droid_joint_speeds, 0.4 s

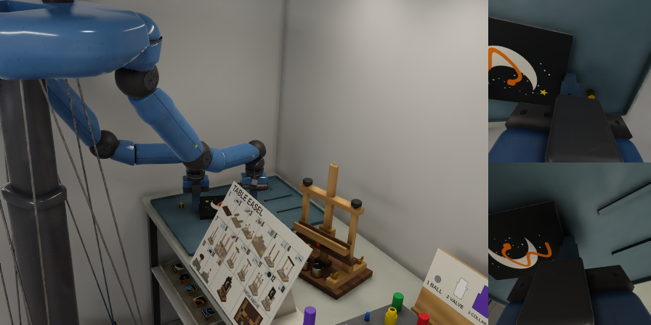R joints 7 31 52 2 -82 -49, 612 -276 24, 3 3 -100, 66 -75 0, 0. L joints -41 26 60 -2 -86 -97, 469 -113 21, 3 2 -100, -66 75 0, 0. Torso joints 728. Base. Camera -897 -1140 943, 79 47 -40, 53 -85 3

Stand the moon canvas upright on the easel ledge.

[0.03, -0.12, 0.36, 0.00, -0.24, 0.09, 1.00, 0.00, -0.06, 0.24, 0.01, -0.17, -0.13, 1.00, 0.000, 0.000, 0.000, 0.000]
